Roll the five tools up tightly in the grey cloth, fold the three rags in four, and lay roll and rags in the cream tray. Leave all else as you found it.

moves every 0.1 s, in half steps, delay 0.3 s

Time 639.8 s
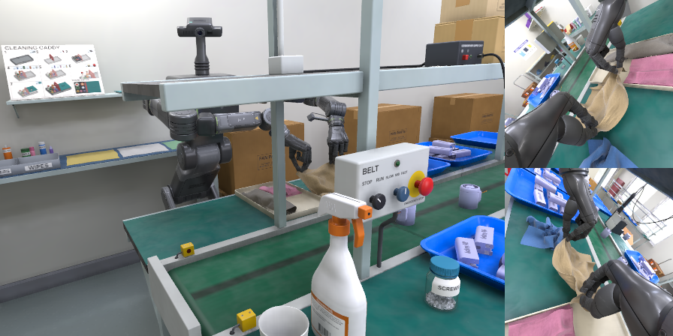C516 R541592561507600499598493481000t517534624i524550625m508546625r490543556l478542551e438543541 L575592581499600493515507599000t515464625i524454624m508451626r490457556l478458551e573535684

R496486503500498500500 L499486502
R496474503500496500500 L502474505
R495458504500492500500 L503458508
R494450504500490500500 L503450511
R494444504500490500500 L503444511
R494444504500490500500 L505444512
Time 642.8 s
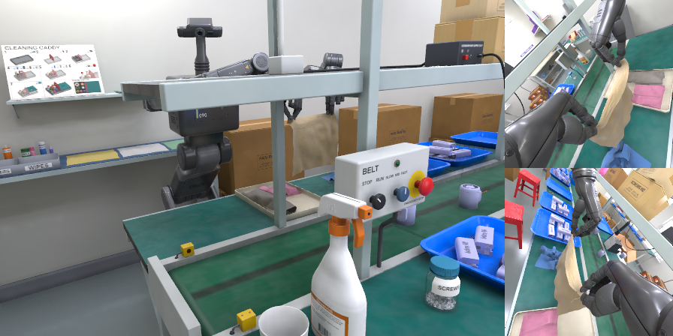C516 R534545566507600500600493497000t516539623i524551626m505541622r490543556l478542551e436518537 L573544590499600493515507599000t515463626i523452625m507450626r490457556l478458551e572524689

hold
hold
hold
hold
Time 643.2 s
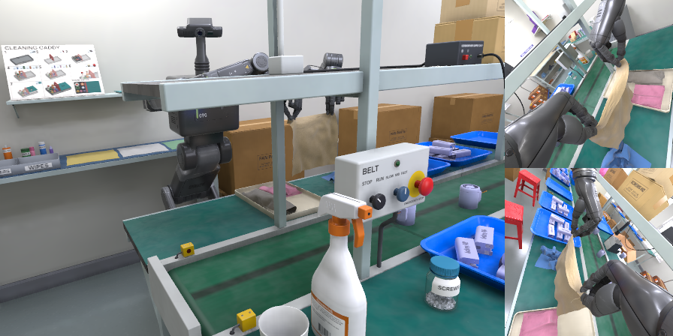C516 R534545566507600500600493497000t516539623i524551626m505541622r490543556l478542551e436518537 L573544590499600493515507599000t515463626i523452625m507450626r490457556l478458551e572524689

hold
hold
hold
hold
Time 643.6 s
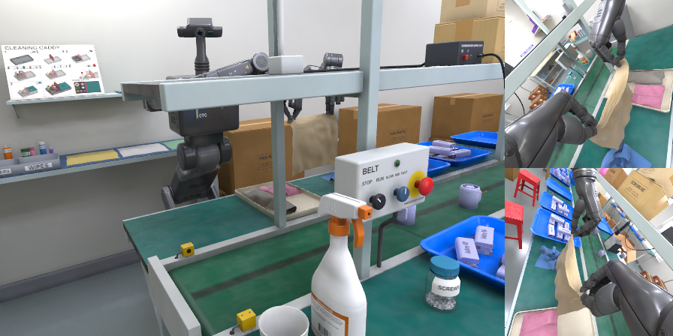C516 R534545566507600500600493497000t516539623i524551626m505541622r490543556l478542551e436518537 L573544590499600493515507599000t515463626i523452625m507450626r490457556l478458551e572524689

hold
hold
hold
hold
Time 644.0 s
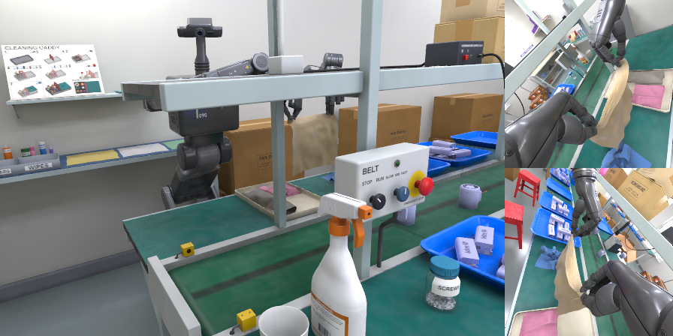C516 R534545566507600500600493497000t516539623i524551626m505541622r490543556l478542551e436518537 L573544590499600493515507599000t515463626i523452625m507450626r490457556l478458551e572524689

hold
R484498496 L485498495
R467498490e471496487 L468498488
R447500480 L446498482
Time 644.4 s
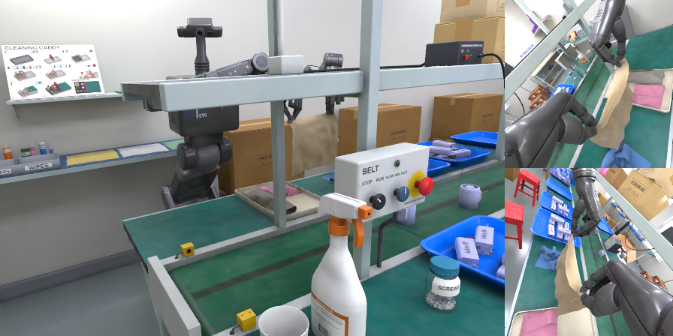C516 R534545566507600500600493497000t516539623i524551626m505541622r490543556l478542551e436518537 L573544590499600493515507599000t515463626i523452625m507450626r490457556l478458551e572524689

R432500474 L431498476
R424500473 L426500473
R426498473 L425498471
R426498473 L426498473
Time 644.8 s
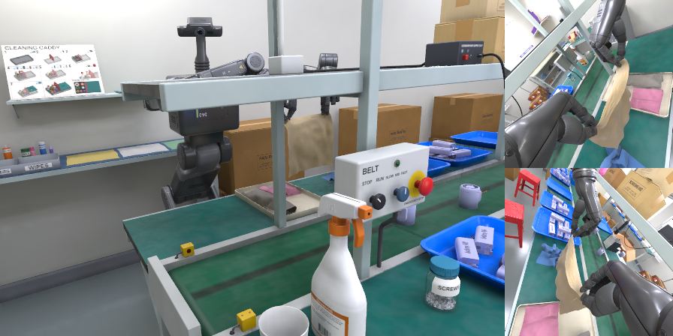C516 R525545563507600500600493497000t516539623i524551626m505541622r490543556l478542551e427518533 L565544587499600493515507599000t515463626i523452625m507450626r490457556l478458551e573524686

R426500473 L426498473
R426498473 L426498473
R426498473e427502490 L424500473e505492451
R424498473 L422500472
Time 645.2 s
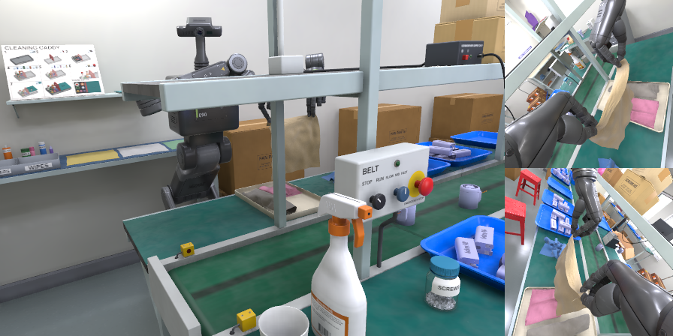C516 R511545557507600500600493497000t516539623i524551626m505541622r490543556l478542551e413520529 L550544581499600493515507599000t515463626i523452625m507450626r490457556l478458551e575524679

R424498473 L421498473
R426496473 L423496474
R426498473 L426498473
R426498473 L424500473
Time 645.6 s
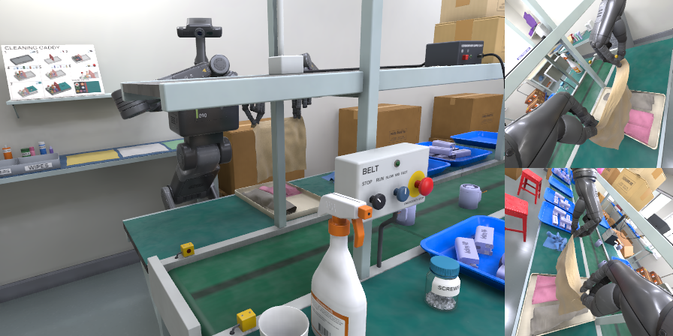C516 R497545552507600500600493497000t516539623i524551626m505541622r490543556l478542551e398522528 L536544575499600493515507599000t515463626i523452625m507450626r490457556l478458551e575523668

R426498473 L424500473
R426498473 L423500474
R426498473 L425500475e483484428
R428498474 L426498473
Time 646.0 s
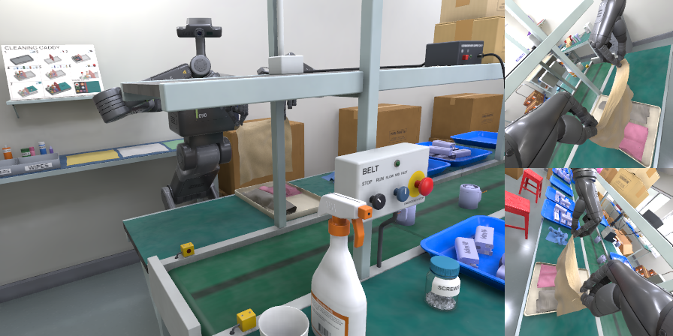C516 R482545546507600500600493497000t516539623i524551626m505541622r490543556l478542551e383524529 L522544570499600493515507599000t515463626i523452625m507450626r490457556l478458551e574522654

R428498474e426500527 L426498473
R428500474e428500531 L426498473
R428498474e426500534 L426498473
R430498475 L427500476
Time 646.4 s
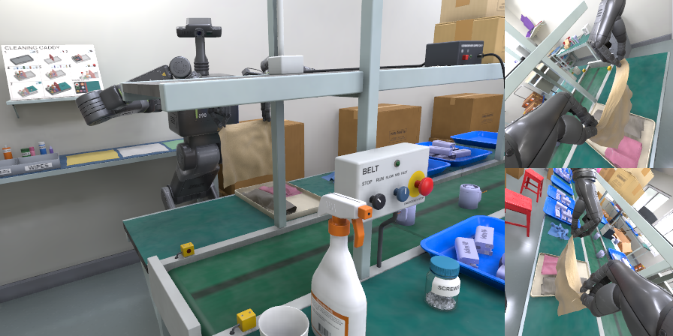C516 R468545540507600500600493497000t516539623i524551626m505541622r490543556l478542551e367525533 L507544564499600493515507599000t515463626i523452625m507450626r490457556l478458551e571519640

R428498474 L427500476
R428498474 L428498474
R428498474 L427498476
R430496475 L427500476
